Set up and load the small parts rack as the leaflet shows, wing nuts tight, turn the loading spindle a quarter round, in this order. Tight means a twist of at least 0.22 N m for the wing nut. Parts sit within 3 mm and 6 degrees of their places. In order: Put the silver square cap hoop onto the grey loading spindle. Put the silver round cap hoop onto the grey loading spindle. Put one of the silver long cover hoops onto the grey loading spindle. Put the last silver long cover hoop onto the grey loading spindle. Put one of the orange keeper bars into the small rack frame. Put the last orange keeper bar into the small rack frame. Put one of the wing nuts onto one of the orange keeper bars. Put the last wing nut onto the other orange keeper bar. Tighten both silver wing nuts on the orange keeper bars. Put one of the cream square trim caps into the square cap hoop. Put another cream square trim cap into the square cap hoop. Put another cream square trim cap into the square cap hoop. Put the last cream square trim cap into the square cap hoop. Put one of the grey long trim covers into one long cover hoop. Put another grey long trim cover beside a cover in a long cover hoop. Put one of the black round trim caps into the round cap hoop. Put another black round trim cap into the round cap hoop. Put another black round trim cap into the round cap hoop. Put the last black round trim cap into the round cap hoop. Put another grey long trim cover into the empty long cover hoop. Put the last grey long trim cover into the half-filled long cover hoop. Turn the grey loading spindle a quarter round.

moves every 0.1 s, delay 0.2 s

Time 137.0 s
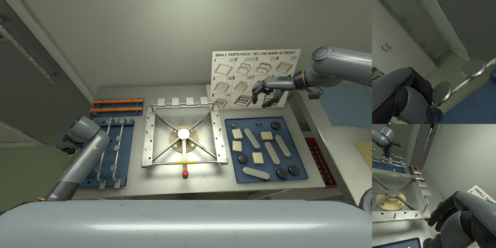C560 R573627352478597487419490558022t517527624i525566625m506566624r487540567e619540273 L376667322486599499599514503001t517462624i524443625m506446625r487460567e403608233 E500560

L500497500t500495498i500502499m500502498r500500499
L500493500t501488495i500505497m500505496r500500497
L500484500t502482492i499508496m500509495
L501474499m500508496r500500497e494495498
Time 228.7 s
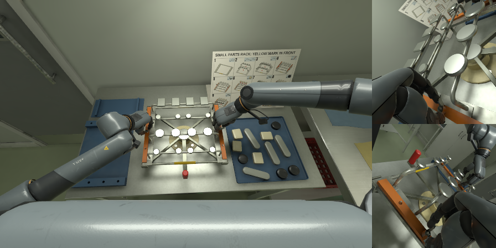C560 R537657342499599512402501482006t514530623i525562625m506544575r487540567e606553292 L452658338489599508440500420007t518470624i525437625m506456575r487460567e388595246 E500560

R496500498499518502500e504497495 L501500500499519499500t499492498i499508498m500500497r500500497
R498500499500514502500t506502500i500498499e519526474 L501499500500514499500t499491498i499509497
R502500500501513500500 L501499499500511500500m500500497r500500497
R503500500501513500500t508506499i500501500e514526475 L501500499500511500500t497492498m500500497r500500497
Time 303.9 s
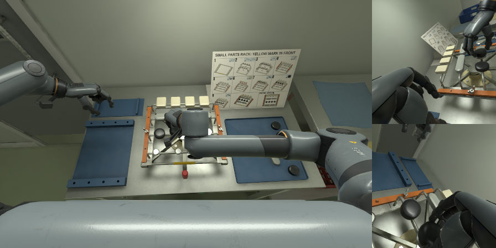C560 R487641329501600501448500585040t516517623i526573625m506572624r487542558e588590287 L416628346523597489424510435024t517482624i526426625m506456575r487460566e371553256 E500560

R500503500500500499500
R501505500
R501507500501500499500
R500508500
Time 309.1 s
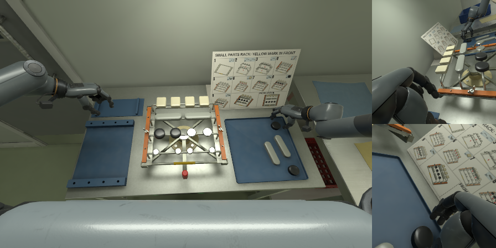C560 R616674357500600501446499584053t517512623i527581625m506581625r487540567e610559286 L416628346523597489424510435024t517482624i526426625m506456575r487460566e371554256 E500560

hold
hold
R499505500
R498510500
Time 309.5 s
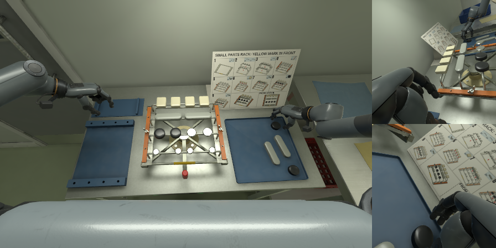C560 R617674357500600501446499584053t517512623i527581625m506581625r487540567e610560286 L416628346523597489424511435024t517482624i526426625m506456575r487460566e371554256 E500560

R499513500
R500513501e496517498
R500512500
R499509499
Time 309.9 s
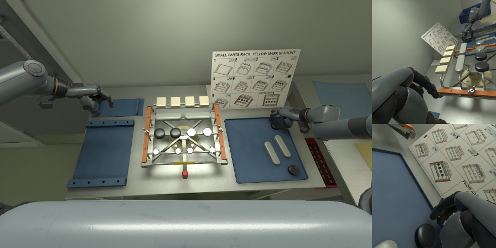C560 R616678357500600501446500584053t517512623i527581625m506581625r487540567e608563286 L416628346523597489424511435024t517482624i526426625m506456575r487460566e371553256 E500560

R499505500
hold
Rt500501500i500501500
hold
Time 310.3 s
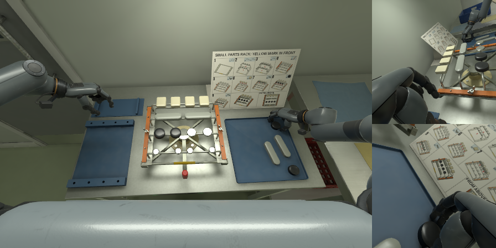C560 R616681358500600501446499584053t517511623i527581625m506581624r487540567e607567286 L416628346523597489424511435024t517482624i526426625m506456575r487460566e371553256 E500560

Rt500503500i500497500m500497500
Rt500506500i500495500m500495500
hold
Ri500495500m500495500
Rt500505500i500495500m500495500
Ri500495500m500495500
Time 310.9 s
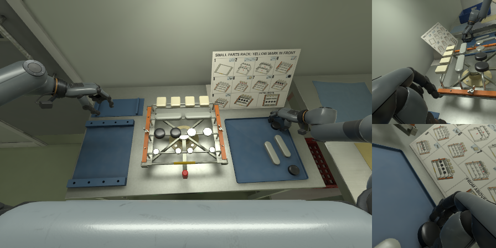C560 R616681358500600501446499584047t516514624i526578625m506577624r487540567e607567286 L416628346523597489424511435024t517482624i526426625m506456575r487460566e371553256 E500560

Rt500505500i500495500m500495500
Rt501500500i499495500m500499500
Ri500497500m500501500
Rt501505499m500498499
R501502499t501509499i500498499m500496499r500500497
R501497498
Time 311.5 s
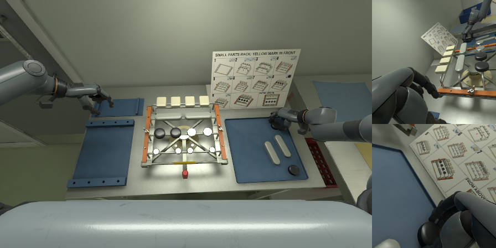C560 R616680358500600501446499584042t517514624i526573625m506572625r487540567e607567286 L416628346523597489424511435024t517482624i526426625m506456575r487460566e371553256 E500560

R498489498i500496499r500500497
R489477497t500507499r500500497
R476469494r500500497
R460469490r500500497
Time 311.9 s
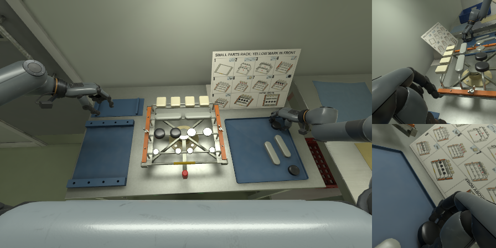C560 R616679357500600501446499584040t517516623i526574625m506572624r487540564e608565285 L416628346523597489424510435024t517482624i526426625m506456575r487460566e371553256 E500560

R448472486
R443475485r500501498
R440476485499500501500
R441476484
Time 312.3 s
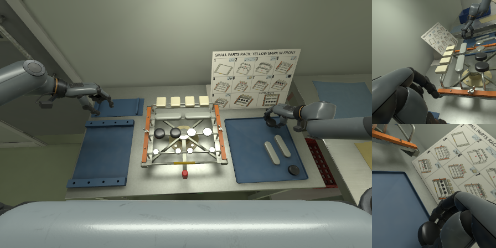C560 R600666353501600501446499584040t517516623i526573625m506572624r487540560e616551277 L416628346523597489424511435024t517482624i526426625m506456575r487460566e371553256 E500560

R443475485500501500500r500501499
R442475486
R442475486
R441476486
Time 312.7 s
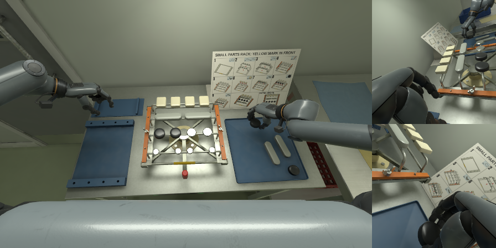C560 R575656347501600501446500584040t516516623i526573625m506572624r487541559e621553266 L416628346523597489424510435024t517482624i526426625m506456575r487460566e371553256 E500560

R442477486500500501500
R441479486
R441482485e489518518
R440488485
